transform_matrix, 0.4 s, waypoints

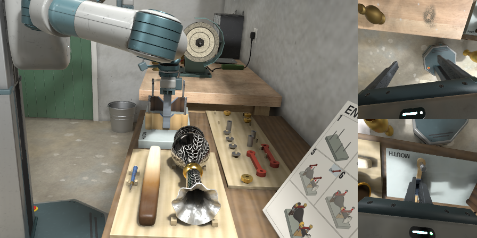R 442 -269 850, 0 0 -100, 25 97 0, 10. L 380 331 1078, 0 0 -100, 0 -100 0, 128. Base. Camera 180 -1302 1237, 27 91 -33, 96 -26 5
right matrix: -0.968 0.251 0.003 0.442 0.251 0.968 -0.001 -0.269 -0.003 -0.001 -1.000 0.850; gripper: 0.010
left matrix: 1.000 0.000 -0.002 0.380 0.000 -1.000 0.000 0.331 -0.002 0.000 -1.000 1.078; gripper: 0.128
base: 0.000 0.000 0.000

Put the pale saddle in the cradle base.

right matrix: -0.968 0.252 0.002 0.442 0.252 0.968 -0.002 -0.269 -0.003 -0.001 -1.000 0.850; gripper: 0.024
left matrix: 1.000 0.001 0.000 0.380 0.001 -1.000 0.000 0.332 0.000 0.000 -1.000 1.078
